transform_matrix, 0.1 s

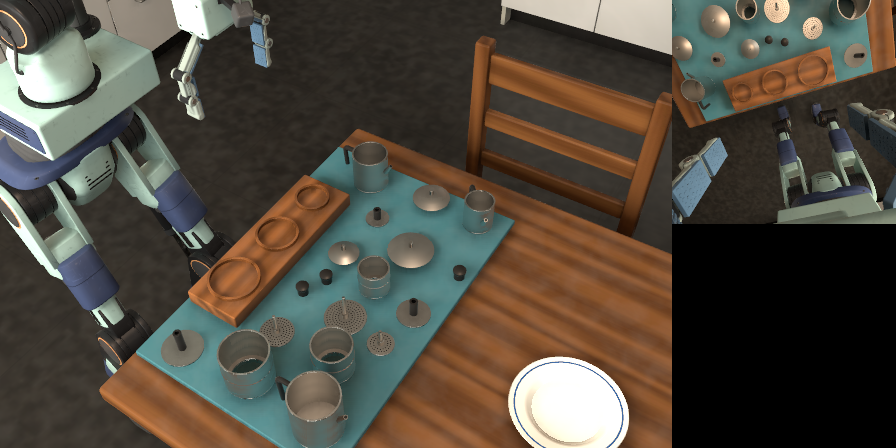R 428 54 392, 0 0 -100, 0 -100 0, 138. Base. Camera 1149 -564 1090, -44 51 -74, 80 60 -7
matrix: 1.000 0.000 0.002 0.428 0.000 -1.000 0.001 0.054 0.002 -0.001 -1.000 0.392; gripper: 0.138
base: 0.000 0.000 0.000

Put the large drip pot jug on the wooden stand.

matrix: 1.000 0.000 0.000 0.429 0.000 -1.000 0.000 0.055 0.000 0.000 -1.000 0.392
base: 0.026 0.015 0.010
